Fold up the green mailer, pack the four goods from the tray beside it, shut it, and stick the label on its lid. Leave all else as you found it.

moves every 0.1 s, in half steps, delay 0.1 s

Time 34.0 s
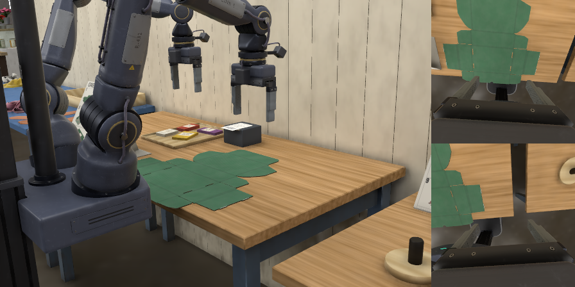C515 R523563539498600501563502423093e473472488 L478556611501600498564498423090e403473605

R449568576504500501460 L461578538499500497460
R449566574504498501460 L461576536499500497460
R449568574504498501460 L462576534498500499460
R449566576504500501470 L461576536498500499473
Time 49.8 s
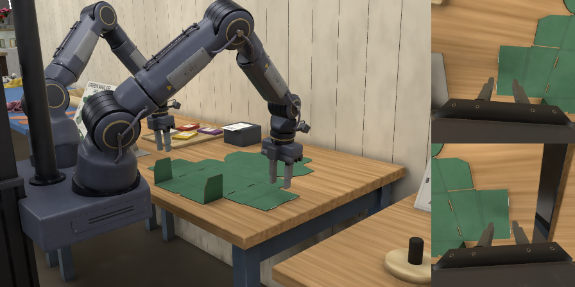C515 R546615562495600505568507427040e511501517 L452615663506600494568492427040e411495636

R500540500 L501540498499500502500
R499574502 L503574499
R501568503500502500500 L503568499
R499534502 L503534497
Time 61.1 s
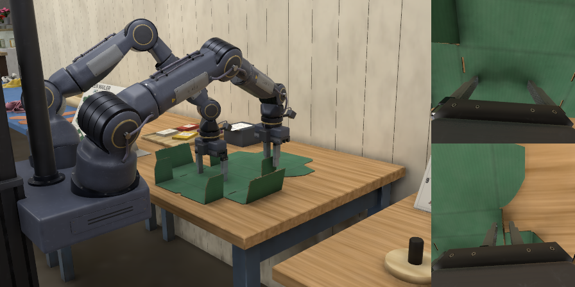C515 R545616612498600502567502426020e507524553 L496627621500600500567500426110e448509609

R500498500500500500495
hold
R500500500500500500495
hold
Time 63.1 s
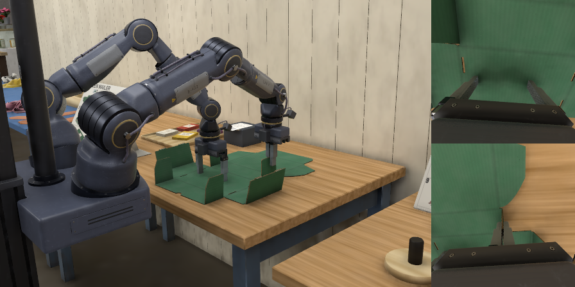C515 R544615611497600501568503427002e506521552 L496627621500600500567500426110e448509609

R458478462483498514500
R455486463482502511505
R453494464482508505500 L496532501
R449502469483516501500
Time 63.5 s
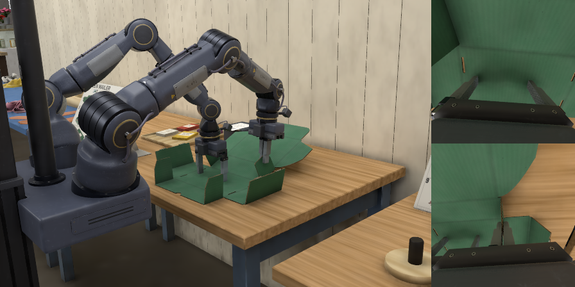C515 R537611604491599492567500426002e504516551 L496627621500600500567500426110e448509609

R448510473489524496500
R452516479497528491500
R457522482505530489500
R464530482516526490500
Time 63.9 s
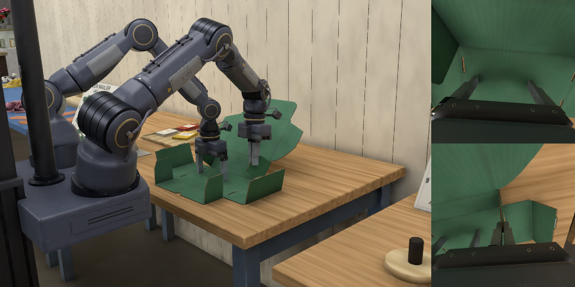C515 R528612600498599488554492416003e499508551 L496627621500600500567500426110e448509609

R466534481521520492505
R471540480525514493500
R476542482525508495500
R487536489516504497505
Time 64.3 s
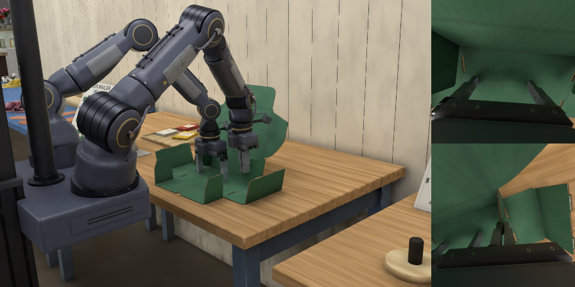C515 R522618597507600504544500410004e495501548 L496627621500600500567500426110e448509609

R497528497503504499500
R503524503496506501500
R506526506496504501505
R506530506498502499500
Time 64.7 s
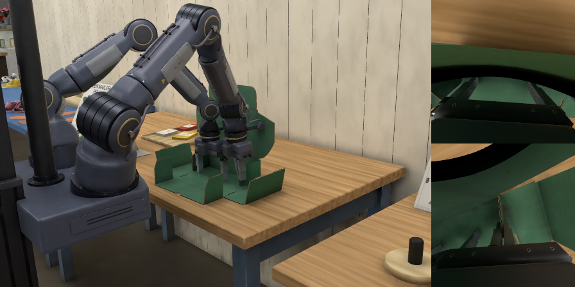C515 R521622596510599505542500409003e494503551 L496627621501600500567500426110e448509609

R502532501
R500534500
R499536497
R498530499497500501505
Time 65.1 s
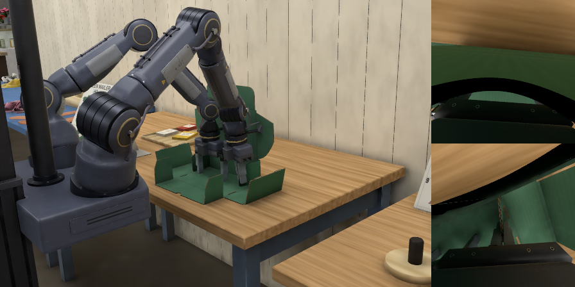C515 R521626597511599505541501409003e494505553 L497627621501600501567500426110e448509609

R498522499
R496524499
hold
R496524499
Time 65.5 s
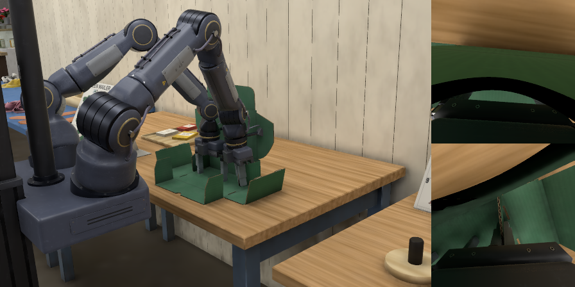C515 R521627597511599506541501409002e494505553 L497627621501600501567500426110e448509609

hold
hold
L496488501
L494444500500498500495
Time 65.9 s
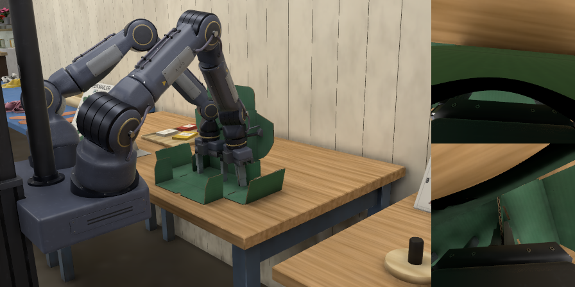C515 R521627597511599505541501409002e494505553 L496627621500600500567500426110e447508609

R500500500500500500500 L500500500500500500500
L499532497
L496526499499500502495
hold
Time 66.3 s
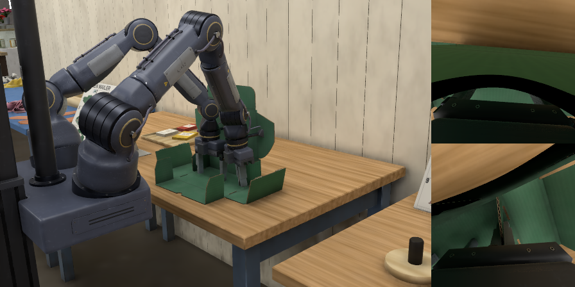C515 R521627597510599505541501409002e494505553 L496627621500600500567500426101e447508609

L496498499500500500495
L498498499
L498500499500500500495
hold
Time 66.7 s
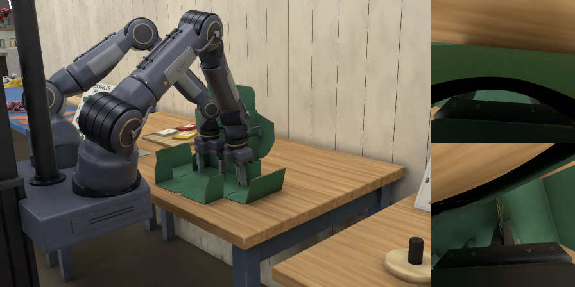C515 R521627597510599505541501409002e494505553 L496627621499600500567500426091e447508609

L498500499501500498495
R498500499
L498500499500500500495
hold
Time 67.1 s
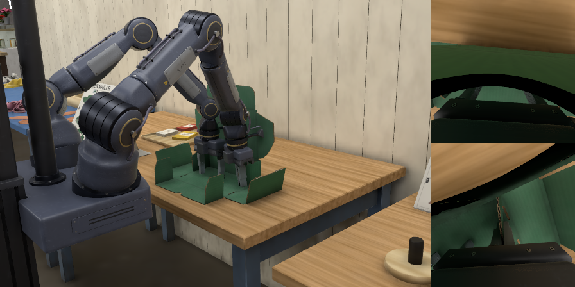C515 R521627597510599505541501409002e494505553 L496627621500600500567500426081e447508609

L499500497500500500495
hold
L498500499500500500495
hold
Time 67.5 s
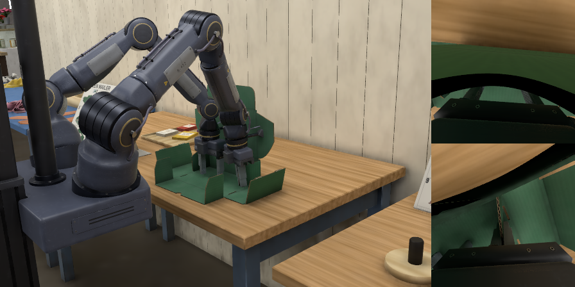C515 R521627597510599505541501409002e494505553 L496627621500600500567500426071e447508609

L498500499500500500495
hold
L498500499500500500495
hold
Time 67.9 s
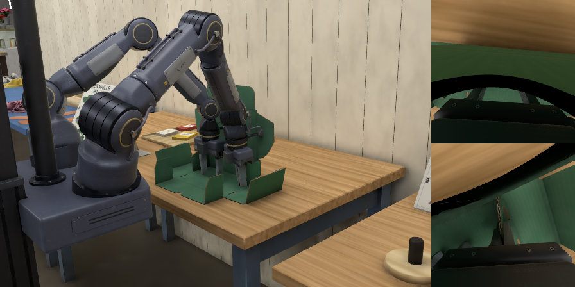C515 R521627597510599505541501409002e494505553 L496627621500600500567500426061e447508609

L498492499
R498504499 L498472499
R496508499 L497452501
R496512499 L497444501501500498500
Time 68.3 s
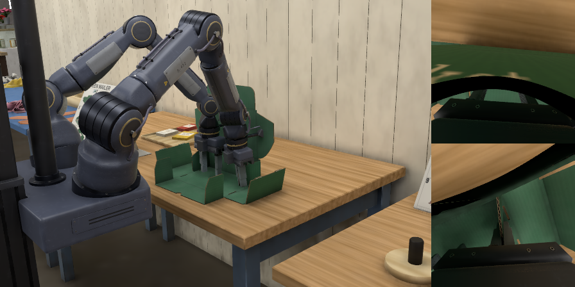C515 R521627597510599505541501409002e494505553 L496622621500600500567500426061e445504608

R496516499 L491442501503500497500
L475434500506500494500
L454432498510500488500
L436440497516500482500
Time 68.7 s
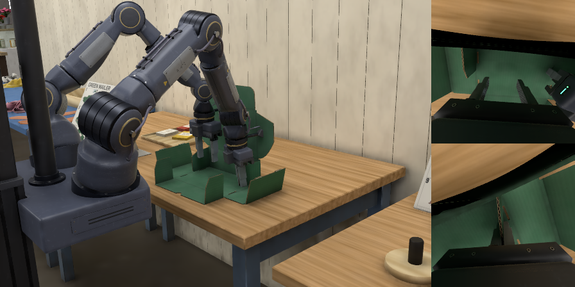C515 R521627597510599505541501409002e494505553 L491608621505600504567500426061e436492605

L424450495519500479500
L416456493522500477500
L416466493520500477495
L416488488518498476500
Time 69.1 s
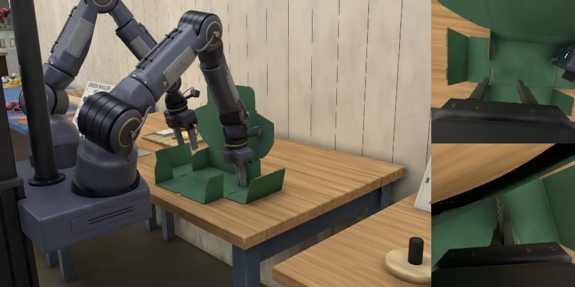C515 R521627597510599505541501409002e494505553 L474599620522596519567499426061e420477593

L415512484514498475500
L421532479510500476495
L432534483506500481500
L461520490504500489495
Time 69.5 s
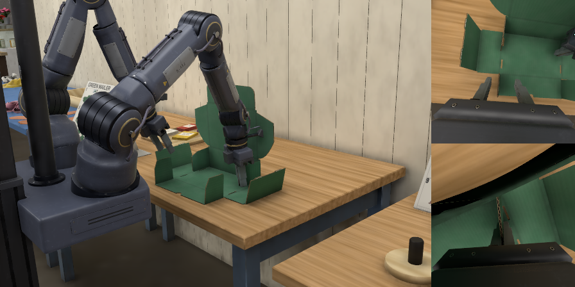C515 R521627597510599505541501409002e494505553 L457604616538589527567494426051e422478578

L489506496
L498500499500500500495
hold
L500500500500500500495
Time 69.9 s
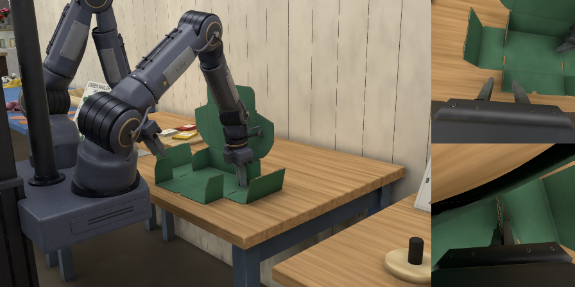C515 R521627597510599505541501409002e494505553 L455604615539588527567493426041e424478577

hold
L500498500500500500495
L500498500
L500500500500500500495
